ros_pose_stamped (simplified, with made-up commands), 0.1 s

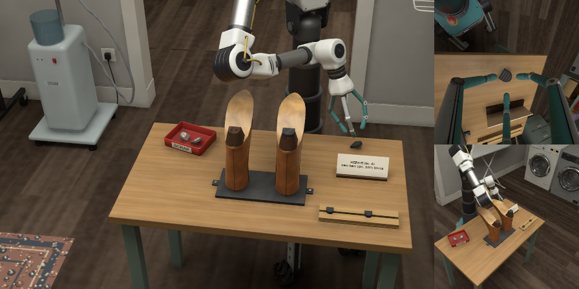R 319 6 64, 33 18 -93, 82 44 37, 52, tips 0 -32 199, 28 17 200, -28 16 199. Base. Camera 1676 -1037 1244, -75 30 -59, 40 92 -4
pose: {position: {x: 0.3190, y: 0.0056, z: 0.0644}, orientation: {x: 0.502, y: 0.844, z: 0.162, w: 0.098}}
gripper: {position: 0.0521}
thumb: {thumb_x: 0.0000, thumb_y: -0.0322, thumb_z: 0.1994}
index: {index_x: 0.0284, index_y: 0.0165, index_z: 0.1997}
middle: {middle_x: -0.0280, middle_y: 0.0161, middle_z: 0.1992}
base: {forward: 0.0000, left: 0.0000, turn_left: 0.000}

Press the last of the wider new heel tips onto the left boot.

pose: {position: {x: 0.3237, y: 0.0088, z: 0.0518}, orientation: {x: 0.505, y: 0.842, z: 0.162, w: 0.098}}
gripper: {position: 0.0520}
index: {index_x: 0.0285, index_y: 0.0170, index_z: 0.1997}
middle: {middle_x: -0.0285, middle_y: 0.0165, middle_z: 0.1990}
base: {forward: 0.0001, left: -0.0002, turn_left: 0.000}
